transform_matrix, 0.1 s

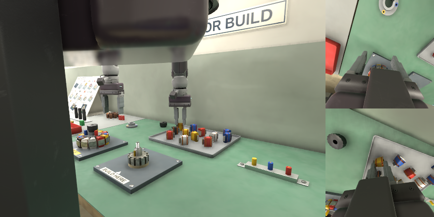R 598 -193 49, 0 -1 -100, -12 -99 1, 23. L 562 105 110, 0 0 -100, -32 -95 0, 71. Base. Camera -258 -197 259, 98 10 -17, 9 -100 -2
right matrix: 0.993 -0.122 -0.002 0.598 -0.122 -0.993 -0.007 -0.193 -0.002 0.007 -1.000 0.049; gripper: 0.023
left matrix: 0.948 -0.320 -0.005 0.562 -0.320 -0.948 0.004 0.105 -0.006 -0.002 -1.000 0.110; gripper: 0.071
base: 0.000 0.000 0.000

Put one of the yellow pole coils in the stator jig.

right matrix: 0.990 -0.139 -0.003 0.585 -0.139 -0.990 -0.006 -0.190 -0.002 0.007 -1.000 0.080; gripper: 0.014
left matrix: 0.947 -0.321 -0.006 0.562 -0.321 -0.947 0.003 0.105 -0.007 -0.001 -1.000 0.110
